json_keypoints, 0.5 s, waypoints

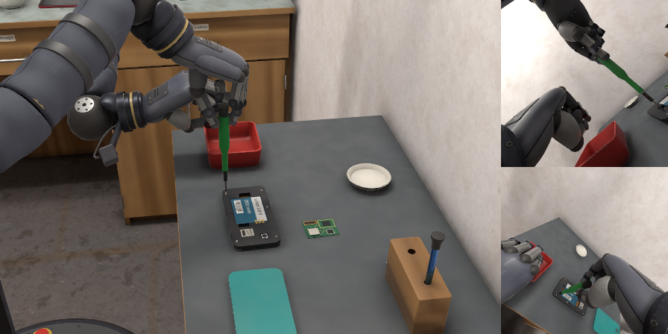R 411 -51 1025, 6 -6 -100, 95 29 4, 3, tips 15 34 124, 16 59 125, 6 45 63, -10 43 56, -22 42 50. L 405 64 962, 84 25 -49, -51 3 -86, 0, tips 21 -44 80, 18 -48 125, 6 -43 74, -10 -40 67, -22 -39 60. Base. Camera 509 -868 1489, -6 83 -56, 100 7 -1
{"right": {"points": [403.9, -44.2, 1144.4, 400.6, -54.4, 1024.4, 422.3, -47.8, 1025.3], "thumb": [15.4, 34.2, 124.2], "index": [15.7, 58.8, 125.2], "middle": [6.4, 45.0, 62.9], "ring": [-10.3, 43.0, 55.9], "little": [-22.1, 42.1, 50.4]}, "left": {"points": [304.5, 34.0, 1021.2, 399.8, 63.9, 953.8, 410.0, 63.3, 971.0], "thumb": [20.9, -44.3, 80.3], "index": [17.6, -47.9, 124.6], "middle": [6.0, -43.4, 74.3], "ring": [-10.1, -39.8, 66.6], "little": [-22.3, -38.7, 59.9]}, "base": [0.0, 0.0, 0.000]}

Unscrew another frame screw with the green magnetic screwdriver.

{"right": {"points": [409.4, -40.1, 1144.8, 401.6, -47.2, 1024.8, 420.2, -54.3, 1025.7], "thumb": [17.8, 52.2, 118.2], "index": [18.7, 40.2, 117.9], "middle": [6.3, 45.1, 63.0], "ring": [-10.6, 42.4, 55.6], "little": [-21.7, 42.2, 50.4]}, "left": {"points": [304.4, 34.5, 1021.0, 399.6, 64.3, 953.7, 409.8, 63.7, 970.9], "thumb": [21.0, -44.0, 79.8], "index": [17.2, -47.6, 124.3], "middle": [6.0, -43.2, 74.8], "ring": [-10.1, -39.9, 66.5], "little": [-22.1, -38.9, 60.0]}, "base": [0.2, -0.1, 0.000]}
